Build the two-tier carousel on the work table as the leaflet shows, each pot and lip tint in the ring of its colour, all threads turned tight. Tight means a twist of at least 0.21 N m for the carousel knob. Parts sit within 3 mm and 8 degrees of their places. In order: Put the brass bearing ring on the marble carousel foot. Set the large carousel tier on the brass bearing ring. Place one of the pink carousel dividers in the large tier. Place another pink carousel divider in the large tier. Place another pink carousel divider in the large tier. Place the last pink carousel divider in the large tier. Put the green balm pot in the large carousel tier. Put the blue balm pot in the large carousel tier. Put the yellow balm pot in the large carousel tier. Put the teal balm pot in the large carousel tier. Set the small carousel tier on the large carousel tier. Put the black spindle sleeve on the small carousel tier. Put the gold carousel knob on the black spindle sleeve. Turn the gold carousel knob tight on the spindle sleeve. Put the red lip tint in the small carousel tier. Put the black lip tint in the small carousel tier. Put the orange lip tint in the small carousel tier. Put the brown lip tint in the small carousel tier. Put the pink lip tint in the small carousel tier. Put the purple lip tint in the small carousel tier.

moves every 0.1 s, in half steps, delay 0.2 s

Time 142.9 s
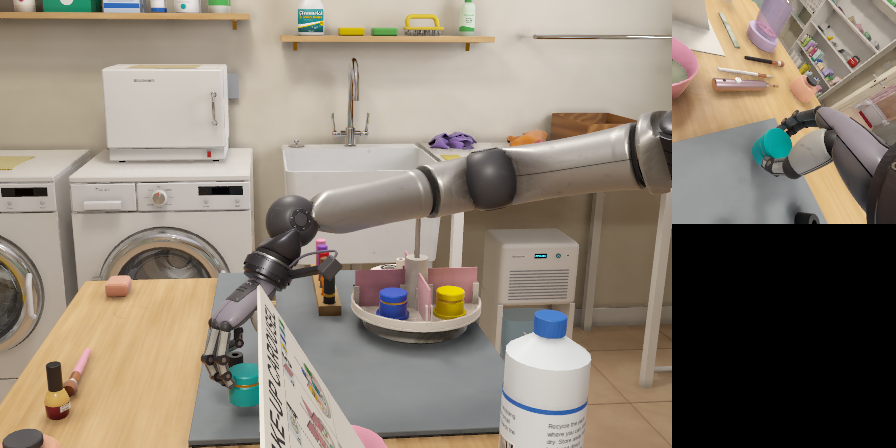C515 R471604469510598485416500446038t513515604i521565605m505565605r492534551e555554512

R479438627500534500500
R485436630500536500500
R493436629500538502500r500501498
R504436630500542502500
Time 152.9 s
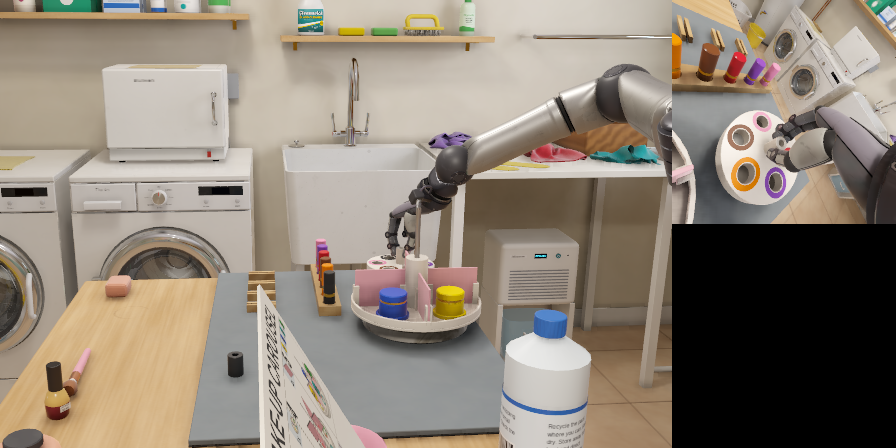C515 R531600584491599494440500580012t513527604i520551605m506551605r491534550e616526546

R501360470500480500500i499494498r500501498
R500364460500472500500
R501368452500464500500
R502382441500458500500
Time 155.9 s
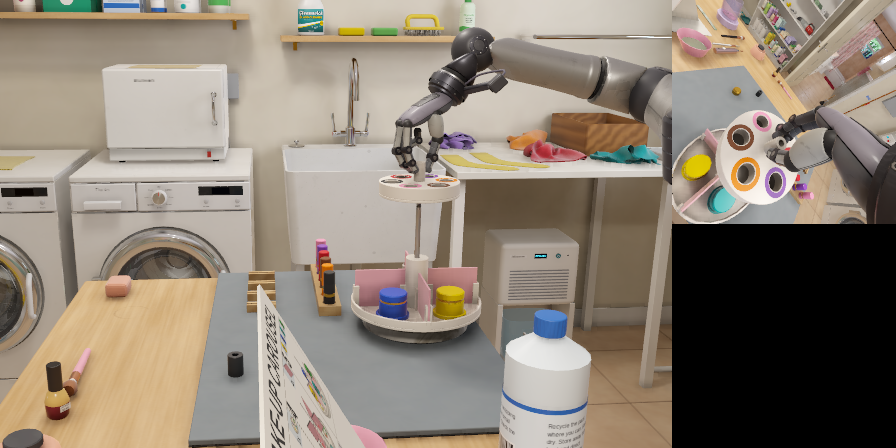C515 R533556537503599490404500470012t513527604i520551605m506551605r491535547e625529545

R500514498
R500512498
R500510498
hold
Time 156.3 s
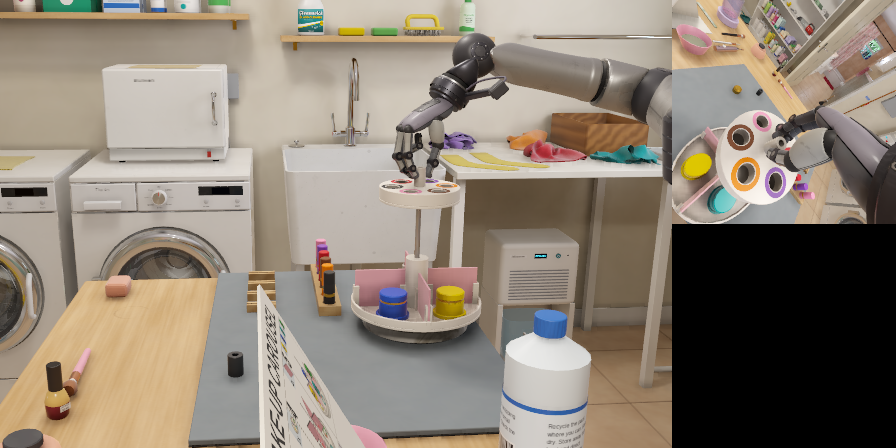C515 R533558537502600491405499470012t513527604i520551605m506551605r491535547e626529545

hold
R500500496
hold
hold
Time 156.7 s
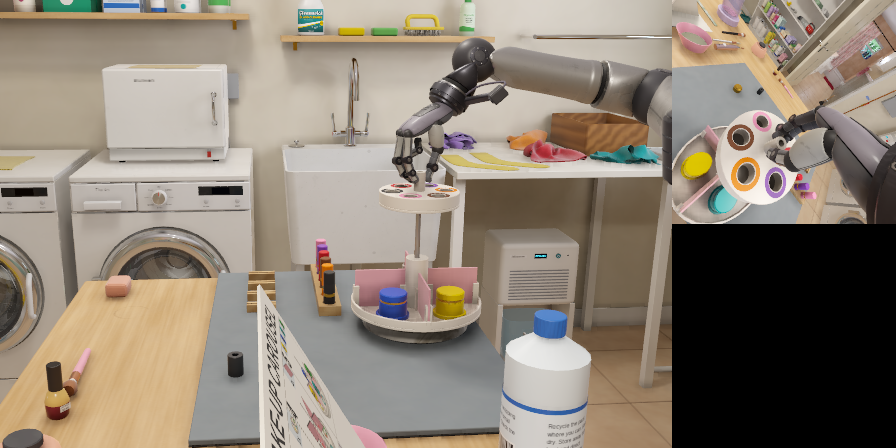C515 R533559537502600491404499470012t513527604i520551605m506551605r491535547e626529545

hold
R500510498
R500524498
R500542498
R500556496
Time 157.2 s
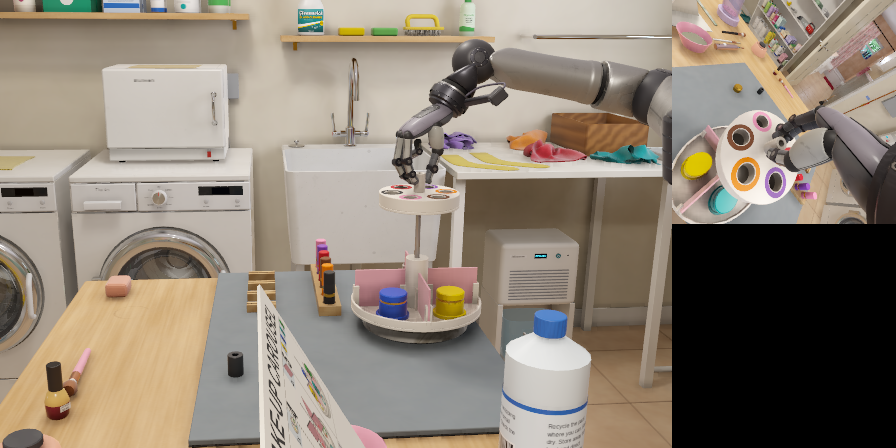C515 R533561537502600491404499470012t513527604i520551605m506551605r491535547e626529545

R500566496
R500572496
R500570498
R500562498
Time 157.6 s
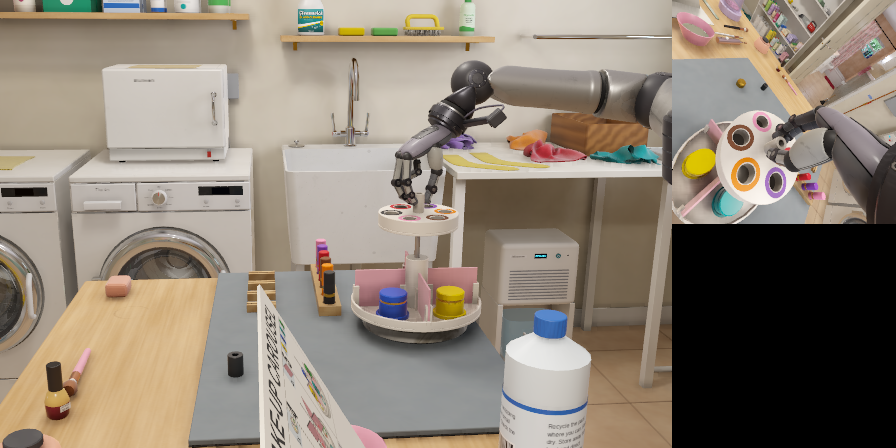C515 R533571537502600491404500470012t513527604i520551605m506551605r491535547e627531545

R500548498
R500534496
R500520496
hold
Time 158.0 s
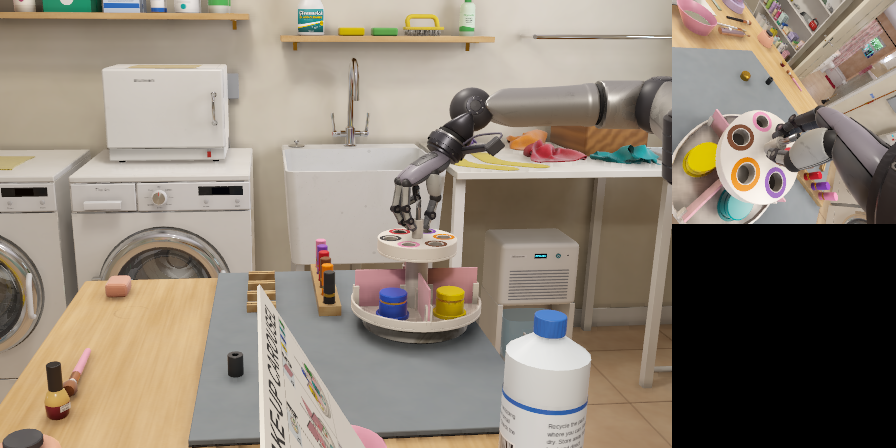C515 R533580537502600491404500470012t513527604i520551605m506551605r491535547e627532545

hold
hold
Rt501509497i499496499m499495498r500501500
R500498498t500503499i500499499m500498499
R500496498t500499500i500501500m500501500r500499500
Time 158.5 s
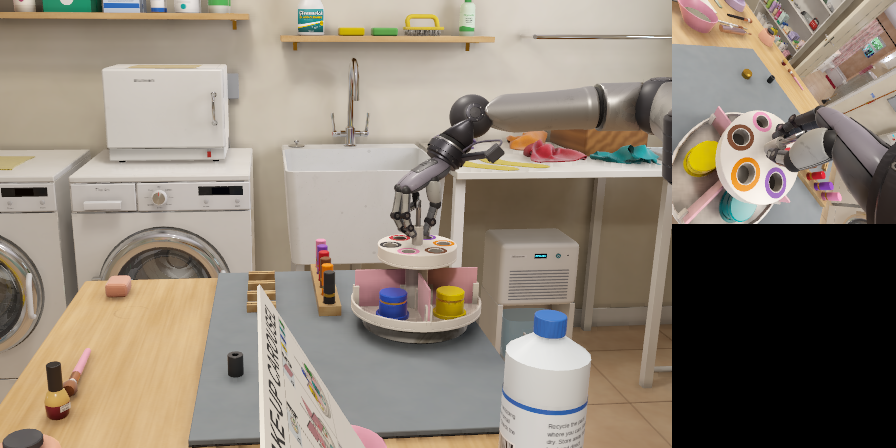C515 R533581537502600491404499470012t513527604i520551605m505551605r491535547e627532545

R500492498t500498500i500502500m501502500r500499500
R500478498t500497500i500503500m500504500
R500458498t500496500i500504500m500504500
R500432498t500493500i500508500m500508500r500499504
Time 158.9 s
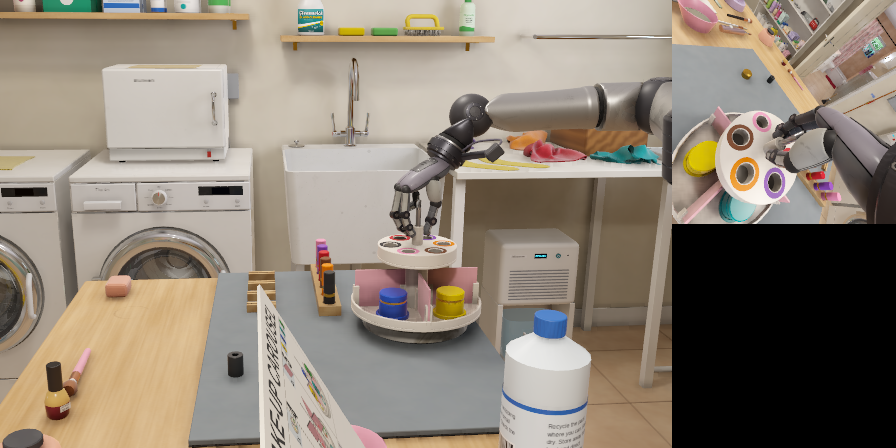C515 R533579537502600491405499470017t513524604i520553605m506554605r491535547e627532545

R498410496
R491408491r500499505
R480420482t500497500i500503500m500503500r500500505
R456450466502498500500t500497500i500503500
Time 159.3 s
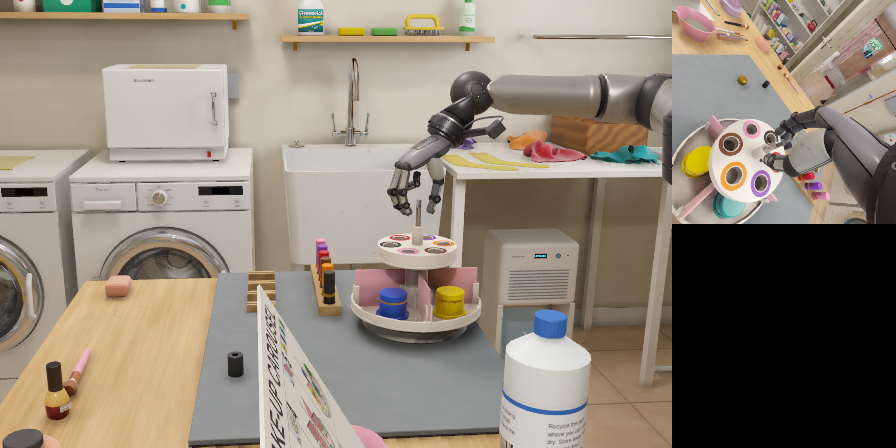C515 R532566537502600491404499470031t513518604i520561605m506561605r491534552e627530545

R433482451
R411514435504496502500
R400536426504496502500
R393550423504496504500
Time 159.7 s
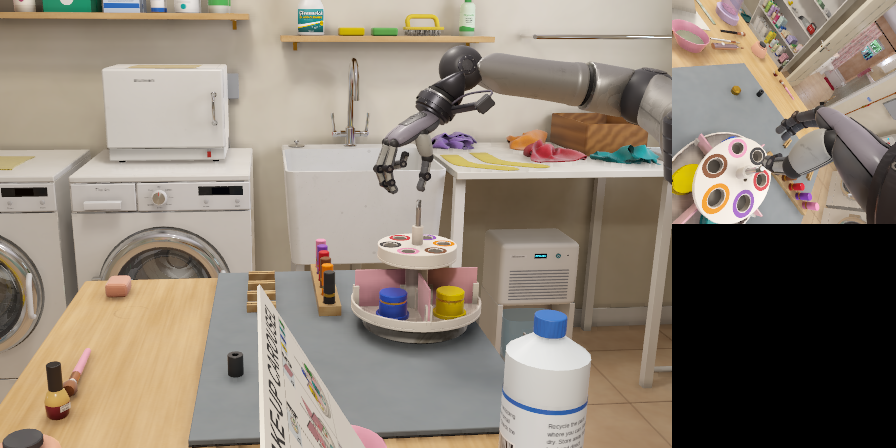C515 R522563530502600492405500469035t513516604i520563605m506563605r491534555e617529546

R393558421504496502500
R393562421504496502500
R395566422504496502500
R395568422504496504500
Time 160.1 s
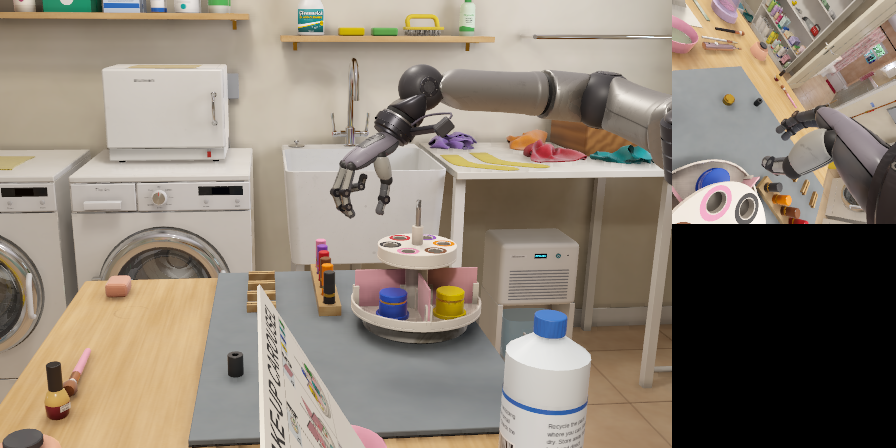C515 R507571519502600494406500467035t513516604i520563605m506563605r491534555e600531545

R398570424
R400572424504496504500
R400574426
R400576428506496503500
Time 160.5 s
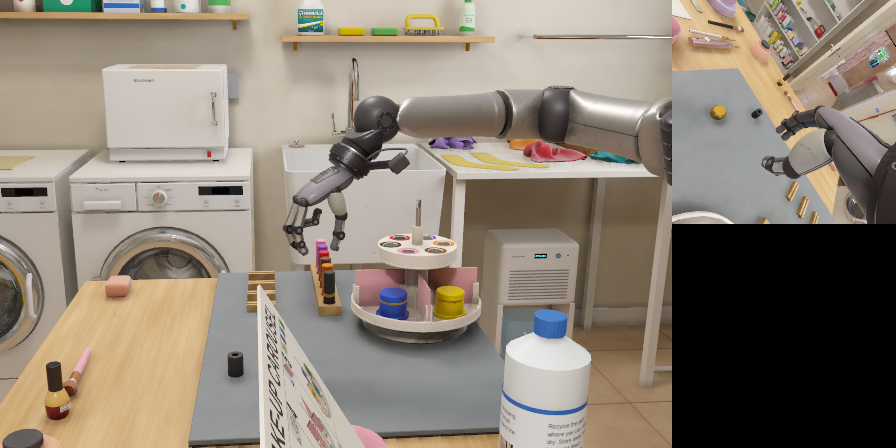C515 R490582508501600496406500465035t513516604i520563605m506563605r491534555e582537539

R402578430
R407576433506498503500
R417572438504498504500
R439562454
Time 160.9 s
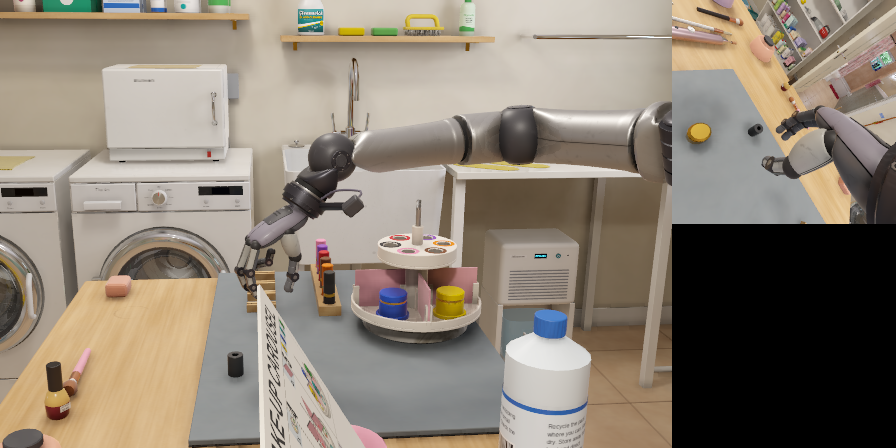C515 R474595497501600498407500463035t513516604i520563605m506563605r491534555e566543528

R461552470502498502500
R480534486
hold
hold
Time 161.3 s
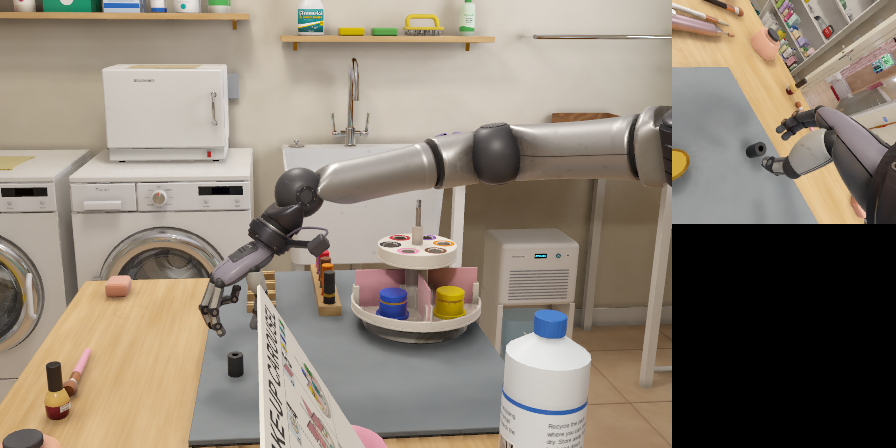C515 R466604491500600499407500462035t513516604i520563605m506563605r491534555e558548518

hold
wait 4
R504496500
hold
hold
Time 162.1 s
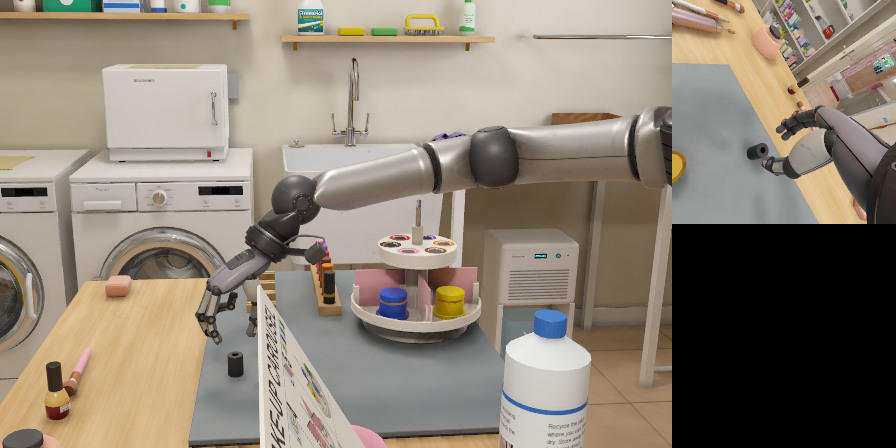C515 R465605491500600500407500462035t513516604i520563605m506563605r491534555e558548518

hold
R504512498e502514498
R504526498t500501500
R504540498t500505499i499498500m499498499
R502544500t500503500i500497500m500497500
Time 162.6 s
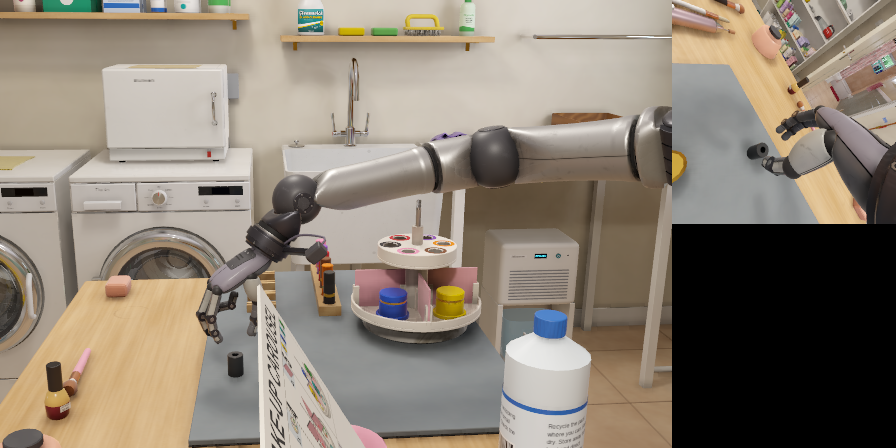C515 R465606491500600500407500462035t513516604i520563605m506563605r491534555e558549518

R502540500t500504500i500496500m500496500
R502532500i500496501
Rt500503500i500499500m500499500
R502508498t500501500i500498500m500499500
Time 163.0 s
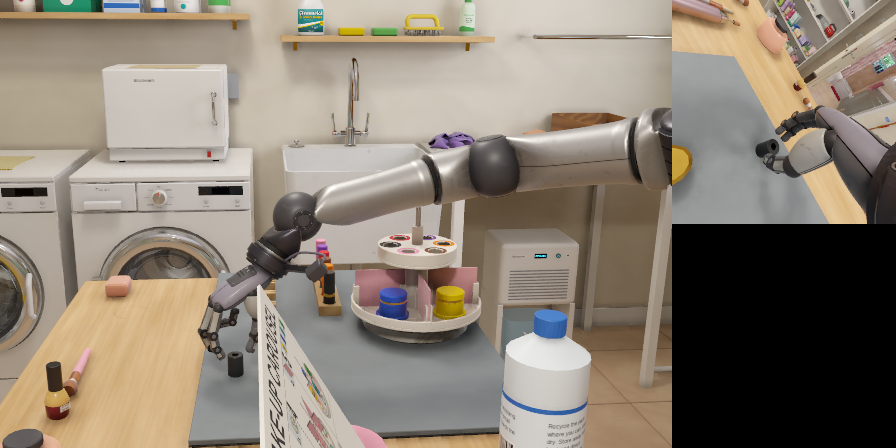C515 R466612491500600500407500462028t513519604i520560605m506560605r491534555e557552516

Rt500502500m500498500
Ri500497500m500497500
Rt500503500i500496500m500495500
Rt500503500i500495500m500495500
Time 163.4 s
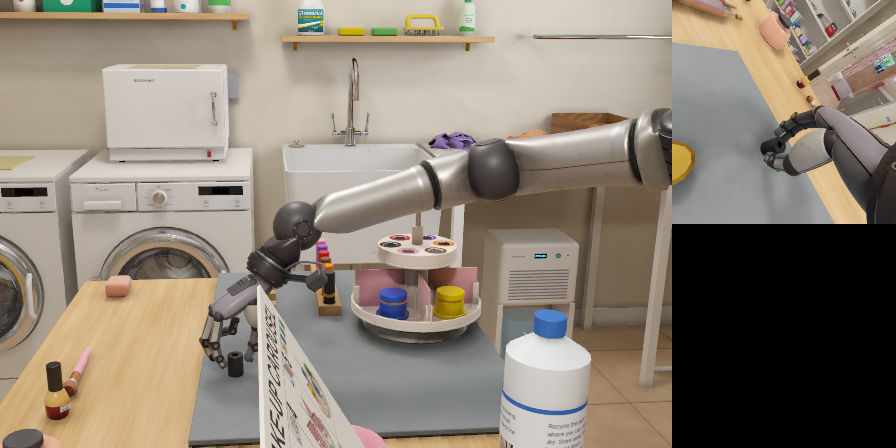C515 R466614491500600500407500462024t513521604i520558605m506558605r491534555e557552516

Rt500503500i500495500m500495500
Rt500499500i500495500m499500500
Rt500501500i500499500m500499500
Rt500506499i499499499m500497499
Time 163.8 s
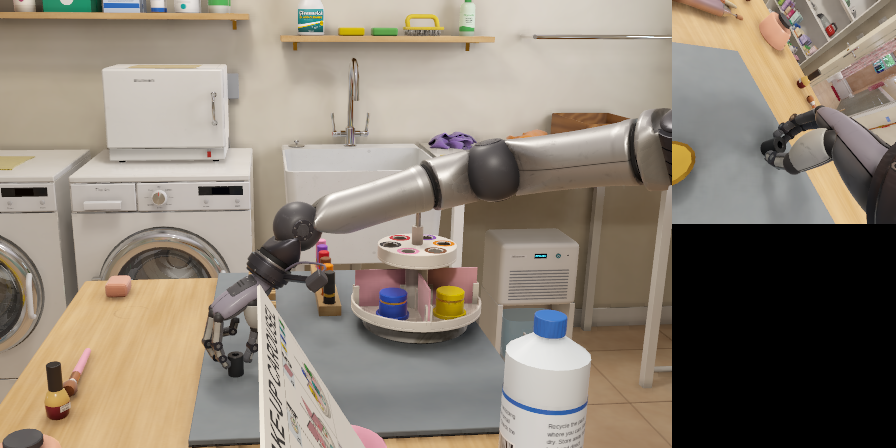C515 R466614491500600500407500462018t513523604i520553606m505553606r491534555e557552516

Rt501511497i499497498m500495498r500500497
R502496500t501509498i499498499m500496498
R502484500i500496499m500495498
R506468501r500500498
